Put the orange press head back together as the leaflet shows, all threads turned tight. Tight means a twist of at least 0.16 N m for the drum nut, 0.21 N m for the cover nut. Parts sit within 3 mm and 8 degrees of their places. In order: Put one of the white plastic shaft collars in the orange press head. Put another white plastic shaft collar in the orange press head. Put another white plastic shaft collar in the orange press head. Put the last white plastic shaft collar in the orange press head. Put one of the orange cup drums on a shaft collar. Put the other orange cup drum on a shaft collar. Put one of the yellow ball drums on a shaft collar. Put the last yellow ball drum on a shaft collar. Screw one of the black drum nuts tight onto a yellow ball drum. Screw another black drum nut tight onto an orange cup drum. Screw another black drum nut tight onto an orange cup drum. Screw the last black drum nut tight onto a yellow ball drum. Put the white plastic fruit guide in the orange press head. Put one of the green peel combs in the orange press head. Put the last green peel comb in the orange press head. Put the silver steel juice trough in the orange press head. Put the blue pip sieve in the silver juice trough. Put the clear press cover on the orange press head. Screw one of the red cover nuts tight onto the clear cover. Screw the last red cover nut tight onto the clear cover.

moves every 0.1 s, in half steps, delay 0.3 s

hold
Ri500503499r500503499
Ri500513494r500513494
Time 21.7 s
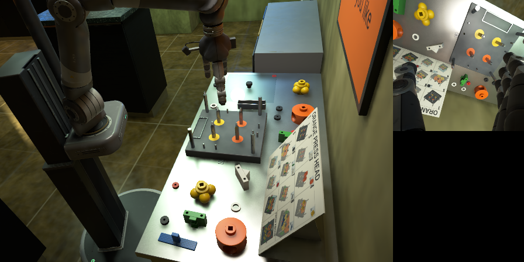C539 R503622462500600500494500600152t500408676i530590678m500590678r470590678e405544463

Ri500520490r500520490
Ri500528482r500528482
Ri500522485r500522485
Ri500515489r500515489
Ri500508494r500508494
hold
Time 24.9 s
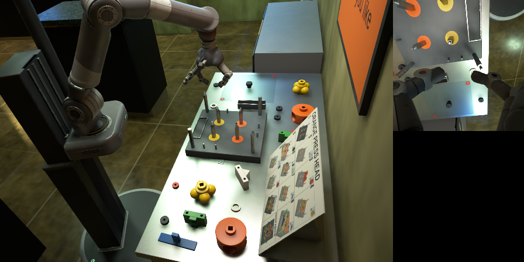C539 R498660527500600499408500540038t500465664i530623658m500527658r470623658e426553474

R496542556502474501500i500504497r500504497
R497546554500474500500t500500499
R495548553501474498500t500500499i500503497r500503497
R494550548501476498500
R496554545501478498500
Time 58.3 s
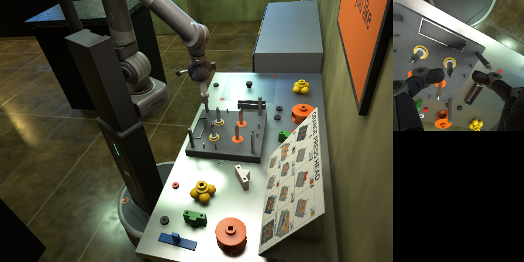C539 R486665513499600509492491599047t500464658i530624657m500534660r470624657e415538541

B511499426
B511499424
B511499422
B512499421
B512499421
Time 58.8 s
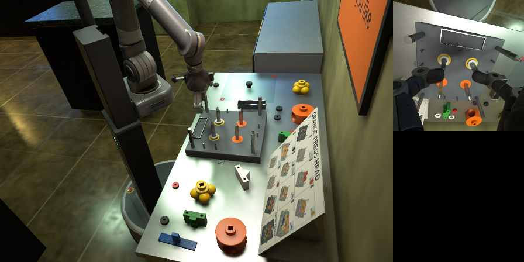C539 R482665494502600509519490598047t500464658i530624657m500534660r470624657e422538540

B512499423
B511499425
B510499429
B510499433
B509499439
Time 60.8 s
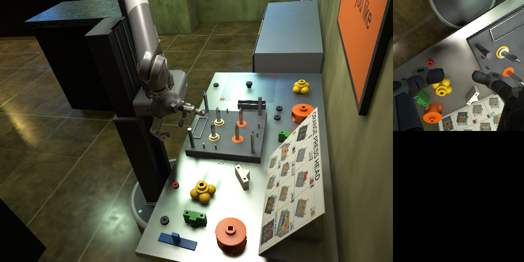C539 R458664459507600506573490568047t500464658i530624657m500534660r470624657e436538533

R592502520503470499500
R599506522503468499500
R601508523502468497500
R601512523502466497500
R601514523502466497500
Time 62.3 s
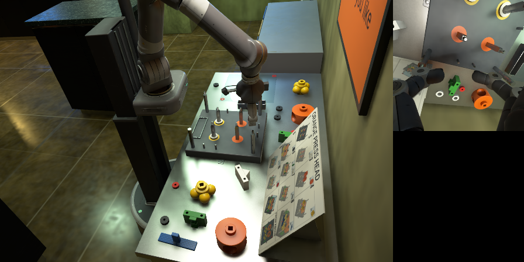C539 R536670477499599516494484599047t500464658i530624657m500534660r470624657e461548500

R598516524501468498500
R599522522501468498500
R599528522501468498500
R595538522501470498500
R589546523501472498500
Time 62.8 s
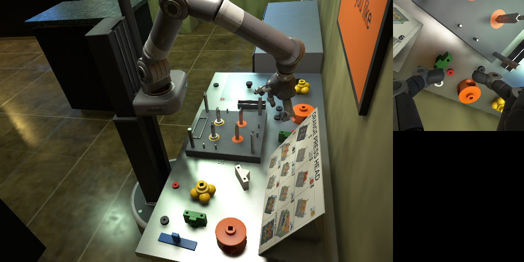C539 R564674483493598517463482591047t500464658i530624657m500534660r470624657e483562490

R578558518500474500500
R564570514500478500500
R545574511501486498500
R525568506501492498500
R510556499
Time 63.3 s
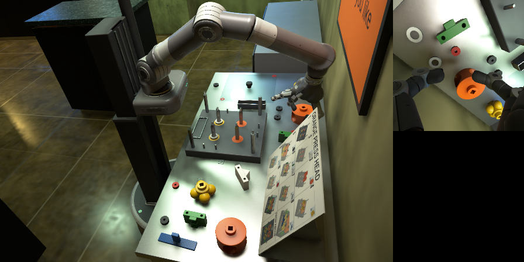C539 R587689489487598516441480578047t500464658i530624657m500534660r470624657e505585489

R503544499
R500524500
hold
hold
hold
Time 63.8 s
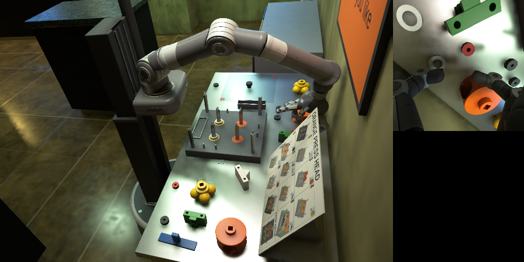C539 R591703490487598516438479576047t500464658i530624657m500534660r470624657e511594489

hold
R499510497
R498522496498500499500
R497528498
R498528499
R498522499
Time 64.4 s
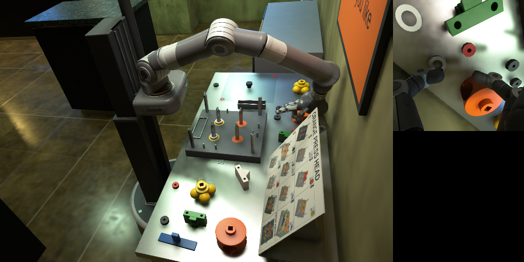C539 R591704489487598515438480576047t500464658i530624657m500534660r470624657e511595488

R500516500
hold
R498508503
R498508515
R494508529t500499502
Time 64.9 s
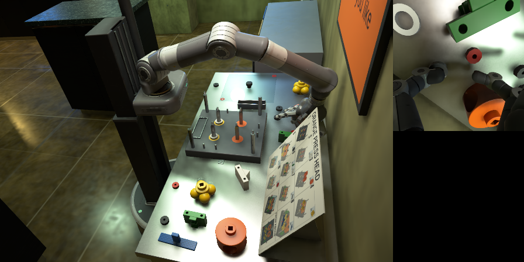C539 R590710489488598514438481576046t500465657i530624657m500534660r470624657e511596488

R492506540
R488506542t500498502
R485508543t500498502
R482508543
R483508539t500498503
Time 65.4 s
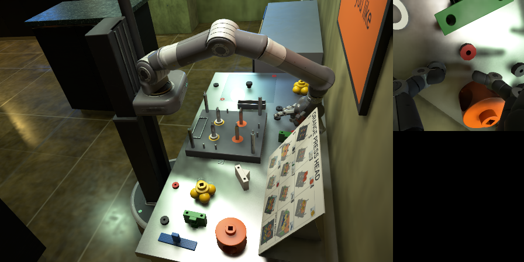C539 R589710495489598514438482576046t500464657i530624657m500534660r470624657e511593490

R485506531
R491504518
R495500508
R498488503
R499476502
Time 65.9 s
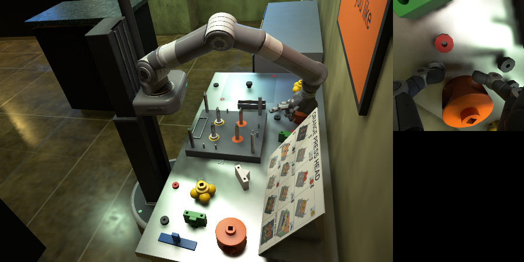C539 R586709503489598514438482576047t500464658i530624657m500534660r470624657e510590492

R499470502t500501499
R499474502
R500484500
hold
hold
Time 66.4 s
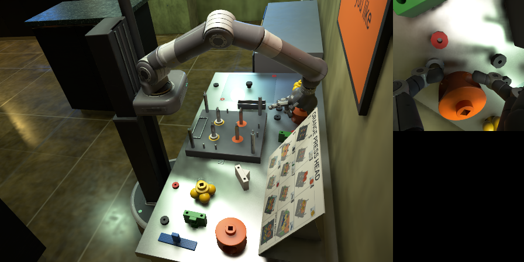C539 R586704504488598515438481576048t500463659i530624657m500534660r470624657e508587492

hold
R508502491496478495500
R517506480490456489500
R521506478490448486500
R521506478490446486500
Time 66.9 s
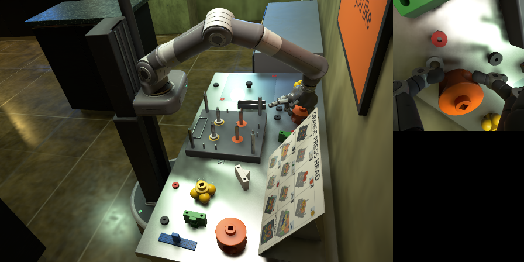C539 R586703503488598513432483572047t500464658i530624657m500534660r470624657e509587492

R518506476491450485500
R515506479495456485500e485506467
R510502487496472491500e486512463
Re493508481
hold
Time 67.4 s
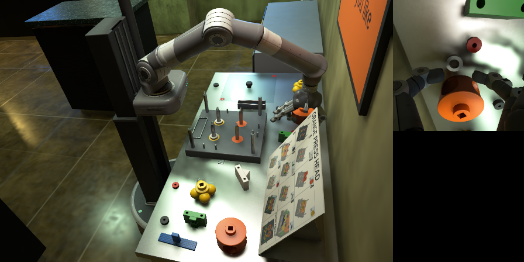C539 R592705496498600501405498532047t500464658i530624657m500534660r470624657e507587490

R499500502500500500500
hold
hold
R500508500
R499520497
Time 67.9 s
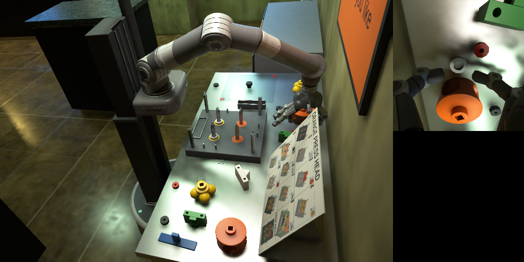C539 R592705496500600500404500527047t500464658i530624657m500534660r470624657e506588487

R498530496
R497532498
R498526499
R500518500
R502508501
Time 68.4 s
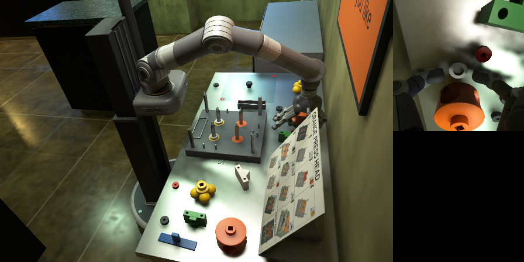C539 R592711495500600500404500528047t500464658i530624657m500534660r470624657e508591486

hold
R500504500
hold
Rt500501500m500498501
Rt500504500m500495500
hold
Rm500495500
Rt500506500m500496500
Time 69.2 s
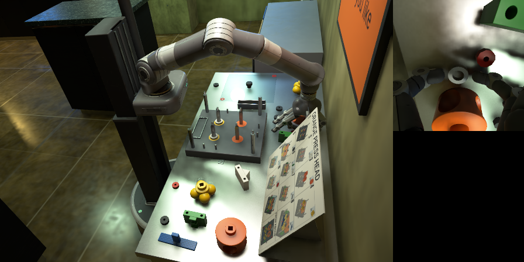C539 R592713495500600500404500528045t500465658i530624657m500532660r470624657e508592486

Rm500496500
Rm500496501
Rt500503501m500496501
Rt500498500m500500501
Rt500500499i500498502m500498499r500498502
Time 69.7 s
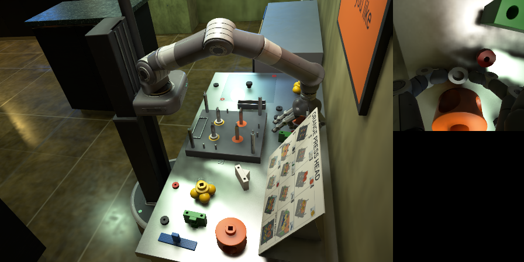C539 R592713495500600500404500528032t500471657i530624657m500526659r470624657e508592486

Ri500495505m500497499r500494505
Rt500502500i500493506m500496499r500493506
Ri500492506r500493506
Rt500503500i500493506r500492506
Ri500492506r500494505
hold
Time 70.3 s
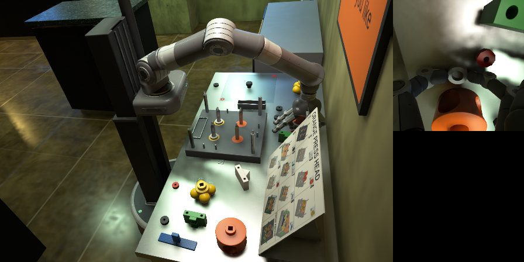C539 R592713495500600500404500528030t500470657i530620661m500524659r470620661e508593486

Ri500496503r500495504
hold
hold
R503498499
R503488499
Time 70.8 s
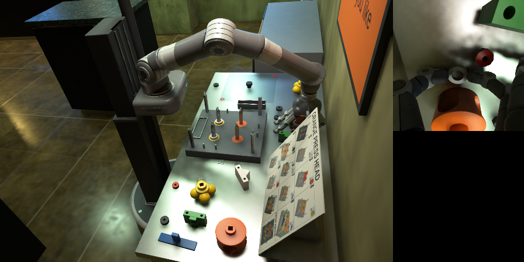C539 R592713495498600500404498528030t500471658i530615665m500524660r470616664e509593487

R503482499
R500480500
R499480502
R500482500
R501488498
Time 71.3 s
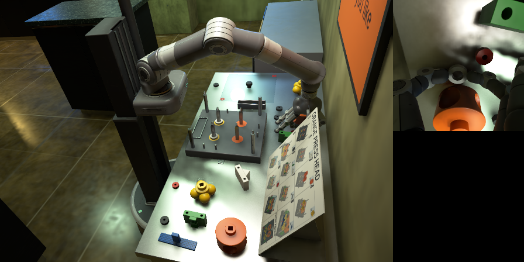C539 R592710495499600500404499528030t500471658i530612668m500524660r470613666e507591487

hold
R500498500
hold
hold
R500488500
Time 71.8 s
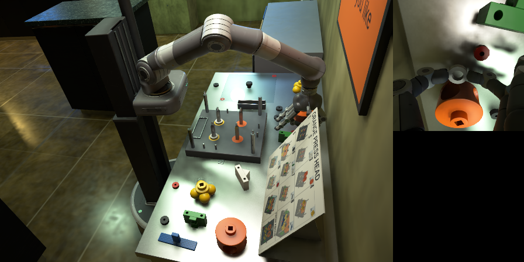C539 R592707495500600500404500528030t500471658i530611668m500524660r470613667e507589487

R500470500e489488495
R497448501500502500500e480482490
R496432500500504500500e474476489
R489418503500508500500e469462497
R479408503500514500500e462448507
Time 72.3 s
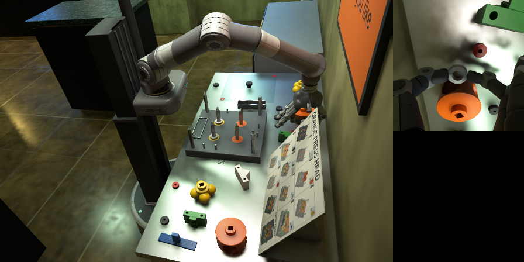C539 R592701495500600500404500528030t500471658i530611668m500524660r470613667e504586486

R462408507500524500500
R444416510500536500500
R426436513502550501500
R411456515501560503500
R402480517501564503500
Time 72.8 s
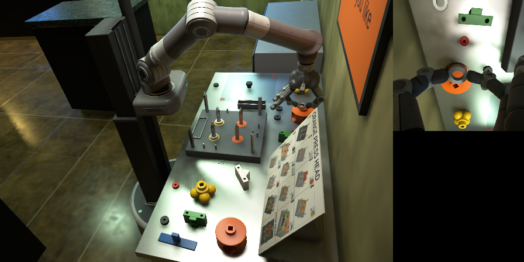C539 R583677496501600500411501546030t500471658i530611668m500524660r470613667e491571488

R398498519501568503500
R398512516501568503500
R398518516502568501500
R400520517502566501500
R402520517501564503500
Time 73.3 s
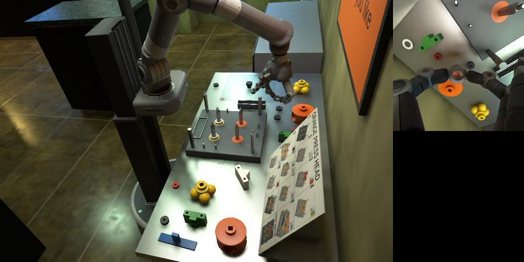C539 R557672501500600499455501590030t500471658i530611668m500524660r470613667e471552498

R413518514501558503500
R424516512501550503500
R440512510501540503500
R454508509500530500500
R473504505500518500500
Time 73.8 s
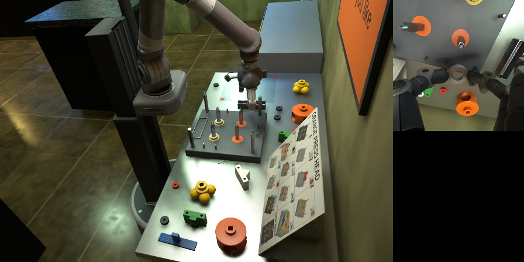C539 R531677506500600500513500599030t500471658i530611668m500524660r470613667e457543512

R490502501
hold
hold
R498504499
R498512499498498499500
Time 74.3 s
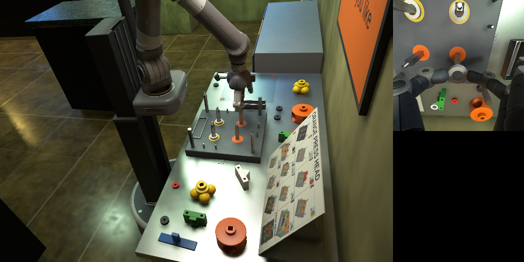C539 R525679507500600500528500596030t500471658i530611668m500524660r470613667e454541517

R498520499
R499524502
R500526500
R500526500
R500528500
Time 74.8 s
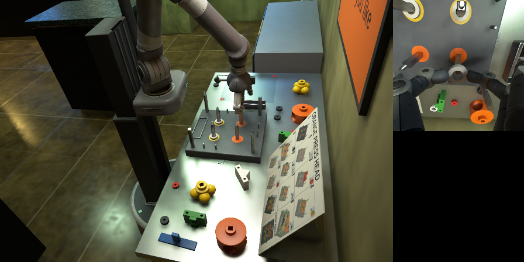C539 R525683507500600499527501596030t500471658i530611668m500524660r470613667e456542514

R500532500e521512473
R500540500e527516468
R500548500
R500546500504500498500
R498540499507500497500
